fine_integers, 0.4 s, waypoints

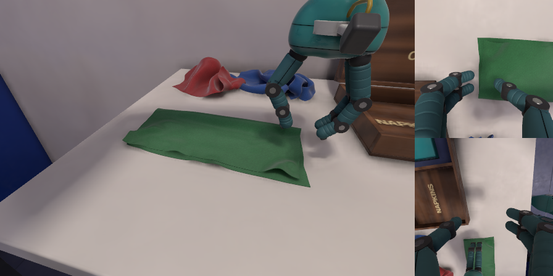R 410 -241 180, 1 0 -100, -100 8 -1, 70, tips 0 -44 146, 12 43 146, -12 42 147. L 461 -51 56, 0 0 -100, 7 100 0, 30, tips 0 24 145, 12 -23 147, -12 -23 147. Base. Head 14 34. Camera 194 22 194, 80 20 -57, 25 -97 0
41012,-24096,18027,-21212,23091,-109,6957,0,-4402,14578,1151,4292,14649,-1152,4240,14656,46136,-5093,5648,-1100,-31357,-52,3009,0,2420,14522,1152,-2287,14662,-1151,-2309,14673,0,0,0,2482,6010

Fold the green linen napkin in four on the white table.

41000,-24097,17995,-21218,23099,-108,6996,0,-4361,14569,1152,4325,14651,-1151,4341,14649,45944,-5126,1599,-1099,-31369,-38,3045,0,2451,14530,1151,-2298,14700,-1151,-2323,14681,-2,-23,-1,2481,5991
